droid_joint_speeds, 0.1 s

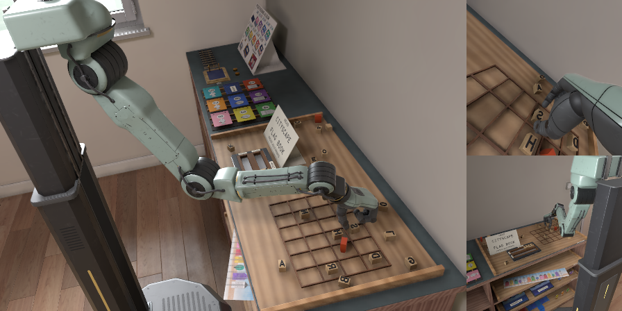R joints 27 28 76 21 -73 -35, 700 -223 890, 0 0 -100, 99 12 0, 21, tips 20 28 149, 20 84 150, 8 52 89, -13 49 80. Torso joints 704. Base. Camera 280 -1024 1802, 9 81 -58, 98 -19 -12

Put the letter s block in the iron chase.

[-0.01, 0.00, -0.06, 0.00, 0.07, -0.01, 0.82, 0.000, 0.000, 0.000, 0.000, 0.000, 0.000, 0.000, 0.000, 0.000, 0.000, 0.000, 0.000, 0.000, 0.000, 0.000, 0.00]
